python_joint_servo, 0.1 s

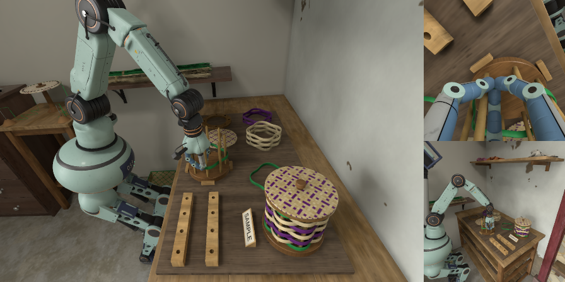R joints 24 21 110 12 39 -146, 406 -174 93, 4 5 -100, -39 92 3, 1, tips 0 -8 146, 7 4 145, -8 5 146. Torso joints 177. Base. Camera 509 -745 591, -8 82 -56, 100 3 -9
arm.servo_j([0.420, 0.360, 1.915, 0.214, 0.689, -2.544])
arm.gripper.move(0.001)
arm.move_thumb(0.000, -0.008, 0.146)
arm.move_index(0.007, 0.004, 0.145)
arm.move_middle(-0.008, 0.005, 0.146)
torso.move(0.177)
base.move(0.000, 0.000, 0.000)

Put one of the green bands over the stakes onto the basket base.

arm.servo_j([0.420, 0.363, 1.917, 0.216, 0.683, -2.545])
arm.gripper.move(0.000)
arm.move_thumb(0.000, -0.009, 0.146)
arm.move_index(0.008, 0.005, 0.145)
arm.move_middle(-0.009, 0.005, 0.146)
